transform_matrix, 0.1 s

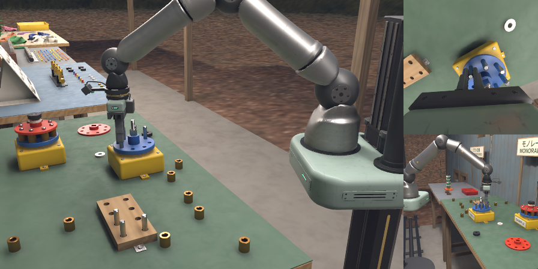R 646 -65 118, 0 0 -100, 2 -100 0, 10. Base. Camera 434 1013 527, -3 -94 -35, -100 3 0
matrix: 1.000 0.020 0.001 0.646 0.020 -1.000 0.002 -0.065 0.001 -0.002 -1.000 0.118; gripper: 0.010
base: 0.000 0.000 0.000

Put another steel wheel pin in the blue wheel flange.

matrix: 1.000 0.020 0.002 0.646 0.020 -1.000 0.001 -0.065 0.002 -0.001 -1.000 0.111; gripper: 0.001
